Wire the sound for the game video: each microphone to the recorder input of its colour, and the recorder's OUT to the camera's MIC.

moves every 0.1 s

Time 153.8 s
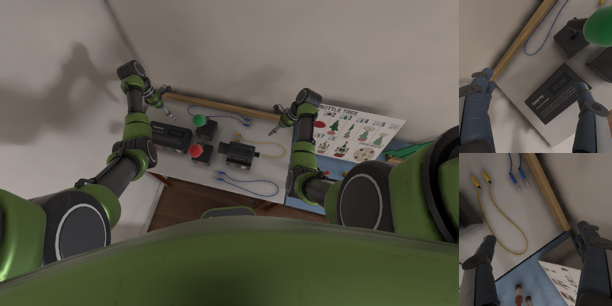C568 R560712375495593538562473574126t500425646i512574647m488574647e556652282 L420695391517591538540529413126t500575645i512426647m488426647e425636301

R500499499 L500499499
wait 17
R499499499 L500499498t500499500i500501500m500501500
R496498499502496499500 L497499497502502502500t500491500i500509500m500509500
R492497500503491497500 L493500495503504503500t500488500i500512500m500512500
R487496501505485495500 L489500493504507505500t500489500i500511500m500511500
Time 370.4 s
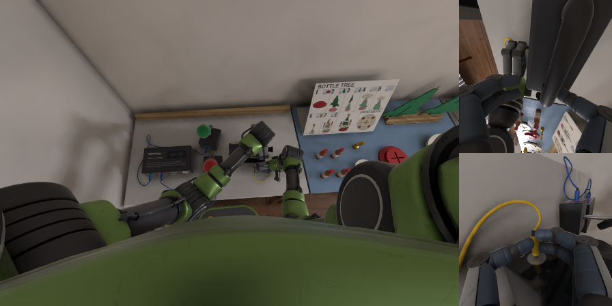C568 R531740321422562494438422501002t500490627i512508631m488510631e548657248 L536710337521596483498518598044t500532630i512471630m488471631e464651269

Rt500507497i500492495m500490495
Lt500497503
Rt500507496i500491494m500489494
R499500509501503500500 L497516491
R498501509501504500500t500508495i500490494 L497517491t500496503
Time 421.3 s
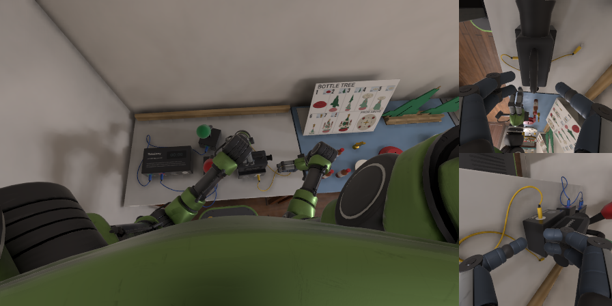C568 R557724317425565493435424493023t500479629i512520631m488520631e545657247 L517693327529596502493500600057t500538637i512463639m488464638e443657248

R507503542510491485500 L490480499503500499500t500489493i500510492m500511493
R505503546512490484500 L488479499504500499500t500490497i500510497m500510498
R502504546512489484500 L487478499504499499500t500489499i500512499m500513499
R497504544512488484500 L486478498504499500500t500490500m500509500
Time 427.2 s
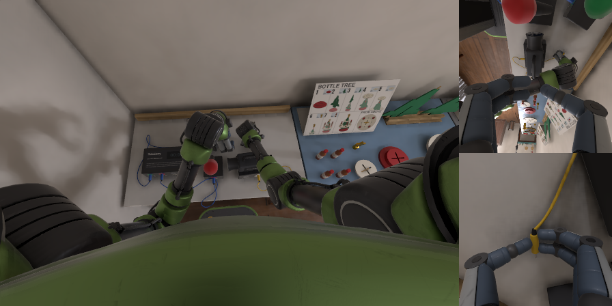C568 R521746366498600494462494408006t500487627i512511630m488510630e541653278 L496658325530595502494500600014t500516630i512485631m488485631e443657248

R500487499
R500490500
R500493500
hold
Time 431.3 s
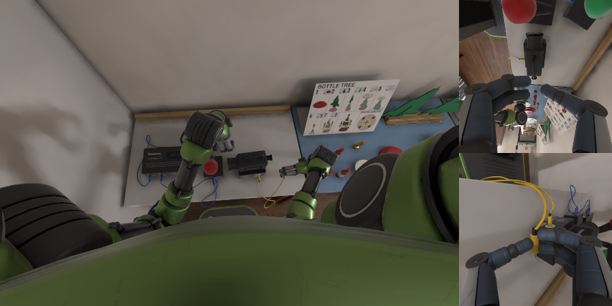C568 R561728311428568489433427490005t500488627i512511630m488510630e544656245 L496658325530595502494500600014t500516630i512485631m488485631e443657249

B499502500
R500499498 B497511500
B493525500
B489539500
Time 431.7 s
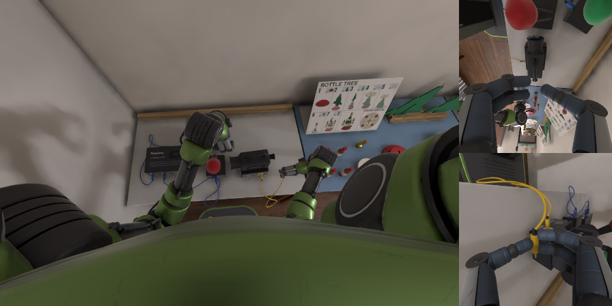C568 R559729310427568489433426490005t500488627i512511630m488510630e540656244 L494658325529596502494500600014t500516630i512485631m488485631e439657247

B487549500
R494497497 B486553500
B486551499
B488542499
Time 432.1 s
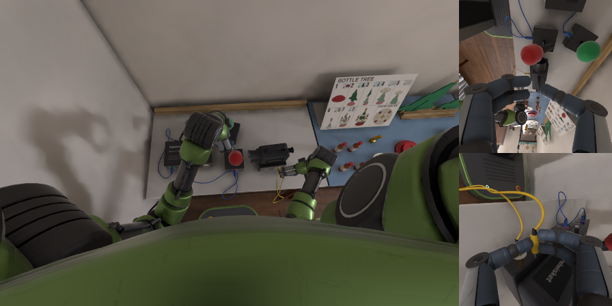C568 R562727311428569489432427489005t500488627i512511630m488510631e549656246 L497658326530595502494500600014t500516630i512485631m488485631e447657250

B492529500
B496514500
hold
hold
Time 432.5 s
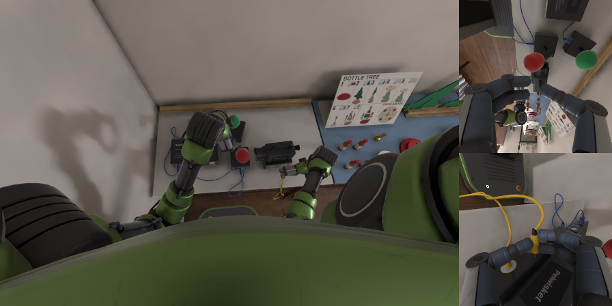C568 R562728311428568489433427490005t500488627i512511630m488510631e544656246 L497658326530595502494500600014t500516630i512485631m488485631e443657249

hold
hold
hold
hold
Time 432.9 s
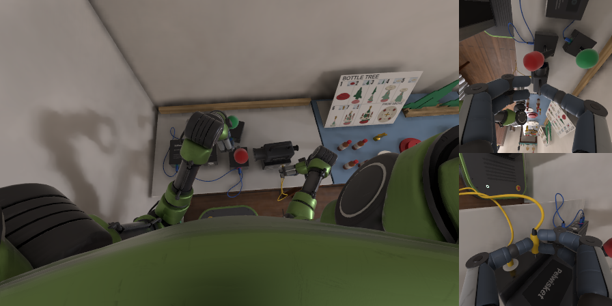C568 R560728311428568489433427490005t500488627i512511630m488510631e543656245 L495658325530595502494500600014t500516630i512485631m488485631e442657249

hold
hold
hold
hold
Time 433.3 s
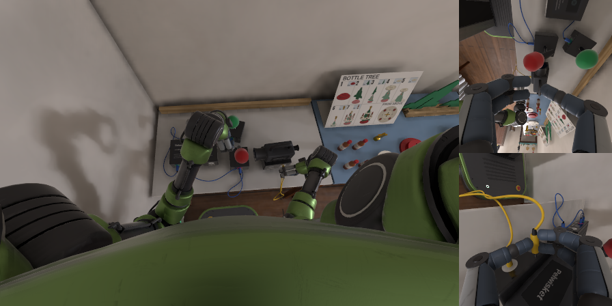C568 R561728311428568489433427490005t500488627i512511630m488510631e543656245 L496658325530595502494500600014t500516630i512485631m488485631e442657249

hold
hold
hold
hold
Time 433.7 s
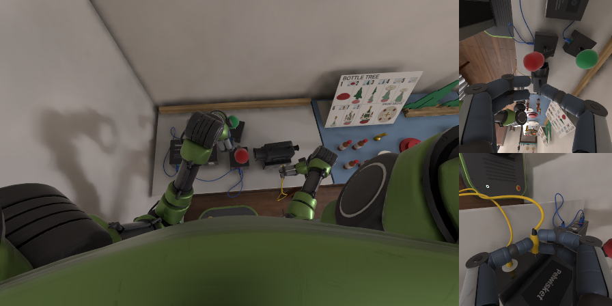C568 R561728311428568489433427490005t500488627i512511630m488510631e544656245 L496658325530595502494500600014t500516630i512485631m488485631e443657249

hold
hold
hold
hold
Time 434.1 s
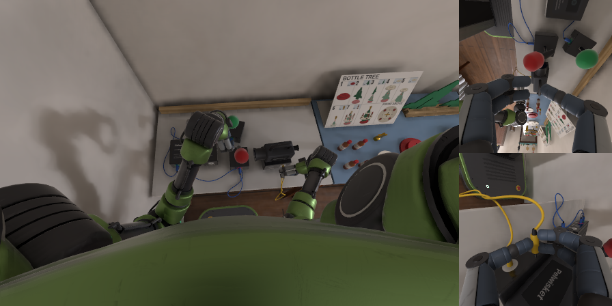C568 R561728311428568489433427490005t500488627i512511630m488510631e544656245 L496658325530595502494500600014t500516630i512485631m488485631e442657249

hold
hold
hold
hold
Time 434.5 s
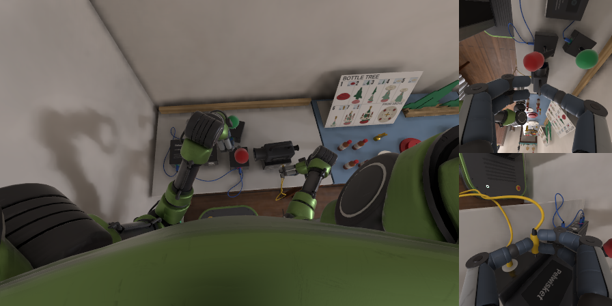C568 R561728311428568489433427490005t500488627i512511630m488510631e544656245 L496658325530595502494500600014t500516630i512485631m488485631e443657249

hold
hold
R489501498498499497500 L496506503500499500500
R476502497495499493500 L493514508501498499500
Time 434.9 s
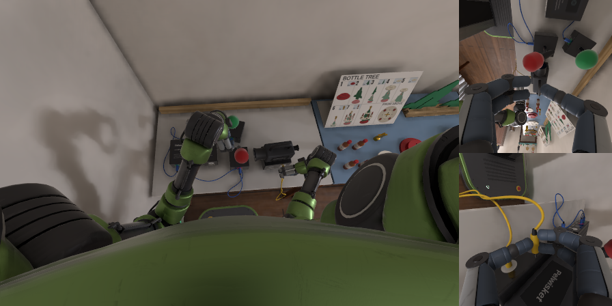C568 R559728311429569488432428490005t500488627i512511630m488510631e543656245 L495659326530595502493500600014t500516630i512485631m488485631e442657249

R459504494493498489500 L488526515501496499500
R446505491492498485500 L485534520501495498500
R437506488494498483500 L482540523501494498500
R433506486497499482500 L481543525501494497500
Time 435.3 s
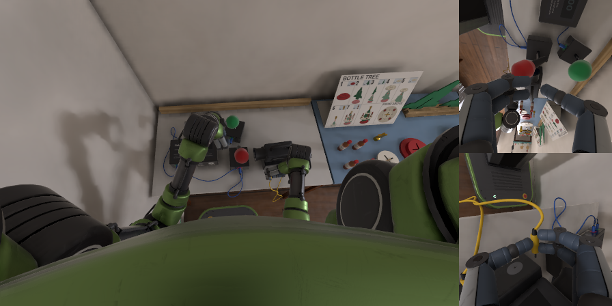C568 R542730308442579480420440494005t500488627i512511630m488510631e546655237 L491670333531595504488500599014t500516630i512485631m488485631e440657246

R433507484500501484500 L480546526501493497500
R433507483504502485500 L479547527501493497500
R433507481507502488500 L479548527500493496500
R433507482511501490500 L479549528500493495500
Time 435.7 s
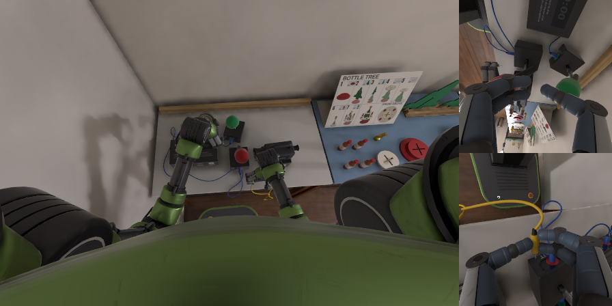C568 R521733304456589484411455493005t500488627i512511630m488510631e556654232 L484686342535594507480500598014t500516630i512485631m488485631e439657244

R432508483513501493500 L479550528498493494500
R432509487514501496500 L478551528497492494500
R432510496512500499500 L478551527495492493500
R432511505509500502500 L478551525494492492500
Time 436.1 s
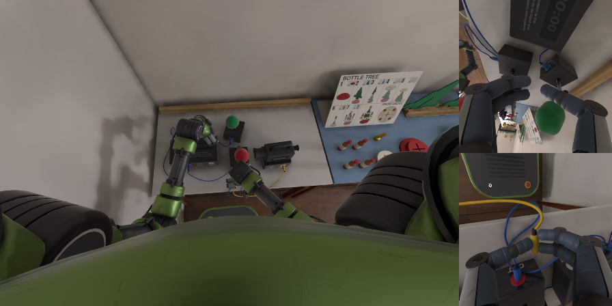C568 R502736300462592496408462488005t500488627i512511630m488510631e563655239 L478701351540591506473506596014t500516630i512485631m488485631e440657247

R433511515504500503500 L479550525493492491500
R436510523499500503500 L480549523492492491500
R443508530495500503500 L482546521492492491500
R452505533493500503500 L484543517493493492500
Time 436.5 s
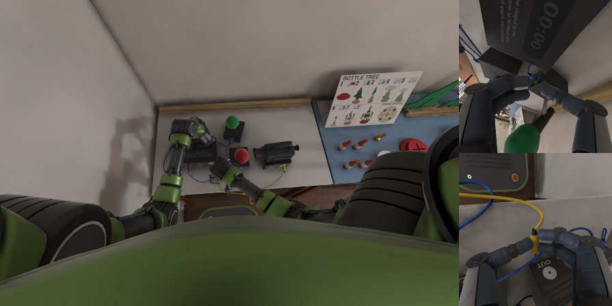C568 R481740307459591498410459487005t500488627i512511630m488510631e551657253 L472717359549587502466517593014t500516630i512485631m488485631e441656256

R467502531494500503500 L488537511
R480500526 L493531506498497497500
R491499520 L497525502
R497499514 L500520500
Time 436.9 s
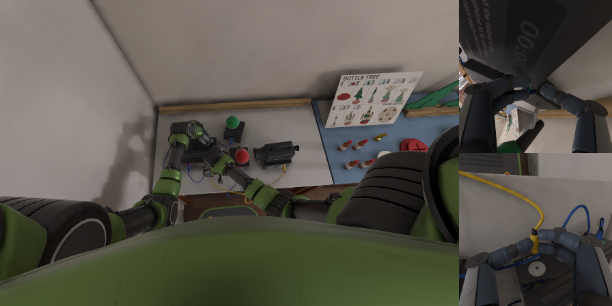C568 R472740315457590493411457489005t500488627i512511630m488510631e541656261 L470728361554584500464523590014t500516630i512485631m488485631e441655261

R499499508 L501513499
hold
hold
Lt500502501
R500499500 Lt500503502
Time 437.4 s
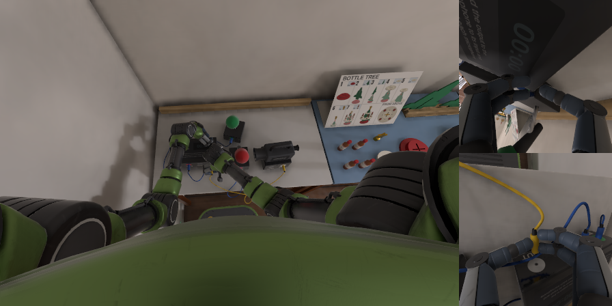C568 R472740318457590493411456489005t500488627i512511630m488510631e540656264 L469731363554584501463522590012t500514628i512485630m488485631e441655263

hold
Lt500504503
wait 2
Lt500505503
R500500500
Lt500506504
Li500500501
hold
R500499500 Lt500507504
hold
Lt500507505
R500500501
R500500503 L501506497t500508505
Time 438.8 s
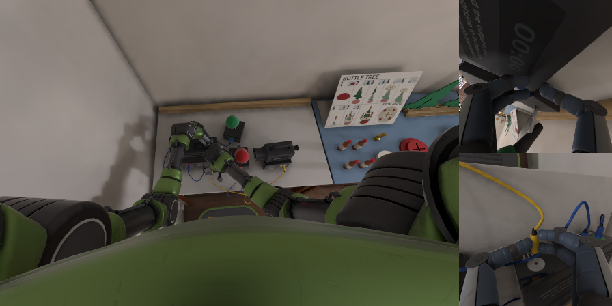C568 R472740319457590493411456489005t500488627i512511630m488510631e540656264 L469731363554584501463522590013t500515629i512485631m488485631e441655263

R499500505501499500500 L502507497
R499499506502499500500 L502508497
R499499506 L503509497t500509505
R500500506 L503510497
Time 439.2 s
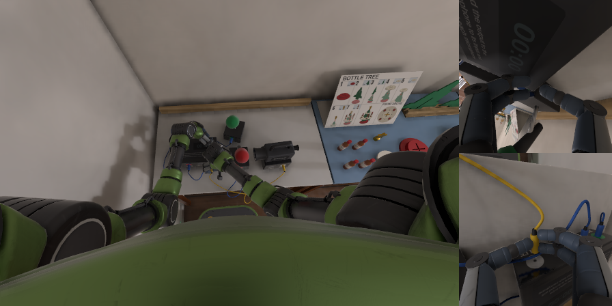C568 R471740321457590494411456488005t500488627i512511630m488510631e539656265 L469731363554584502463522590012t500514628i512485631m488485631e441655264

R500500506 L503511497t500510506
R500500507
R500500506 Lt500511506
R500500505 Lt500512507
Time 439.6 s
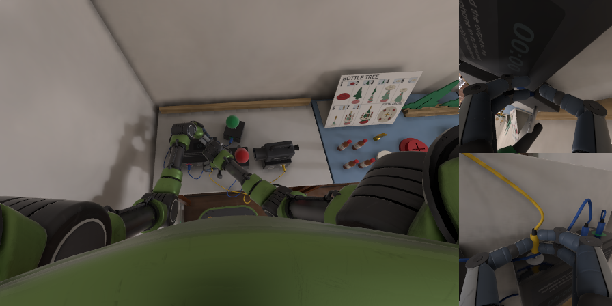C568 R471740323457590494411457488005t500488627i512511630m488510631e538656267 L469731364553585502463521590012t500514628i512484630m488485631e441655265

R500500504
Lt500513507i500501502
hold
Lt500514508
hold
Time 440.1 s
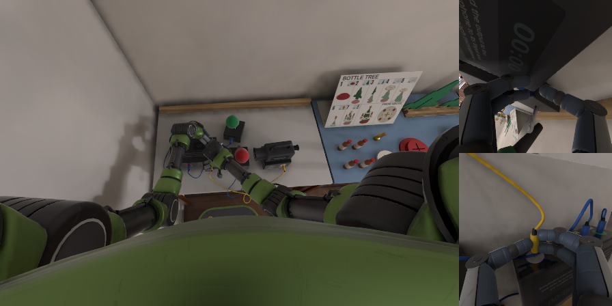C568 R471740324457590494411457488005t500488627i512511630m488509631e538656267 L469731364553585502463521590012t500514628i512485630m488485631e441655265

Lt500514508
Rt500513492i500488494m500488493 Lt500515508
R500500504t500518487i500484490m500484489
R499500506t500518486i500483490m500483489 L503511496t500516508
R499499508t500518486 L503511495i500500502
R499499509
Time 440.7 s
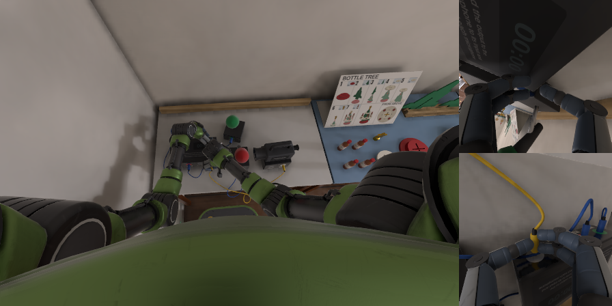C568 R471740325457590494411457488003t500489626i512511630m488509631e537655268 L469731364553585502463521590013t500515628i512486630m488485631e441655264

R499499510t500516489m500484490 L503512495t500516508
R499500511t500514491i500486491m500486490 L503512494
R499499512t500512494i500488493m500488492
R498499513t500509495i500490494m500489493 L503512494t500516509i500498502
